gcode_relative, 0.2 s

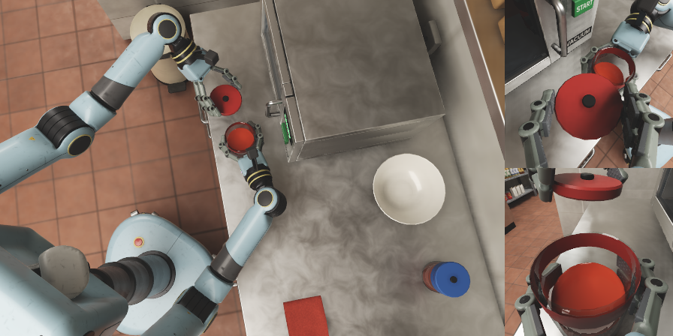R 577 -81 944, 51 82 -27, 85 -53 -1, 76. L 612 -33 1024, -11 -77 -63, -99 4 11, 79. Camera 361 -303 1994, 14 12 -98, 56 -83 -2

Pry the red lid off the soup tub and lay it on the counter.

T1 G91 G1 X-21.5 Y-36.1 Z18.0 A0.3 B-0.6 C-2.9 S50.9
T2 G91 G1 X16.9 Y9.1 Z-6.2 A1.8 B-0.3 C7.9 S72.9
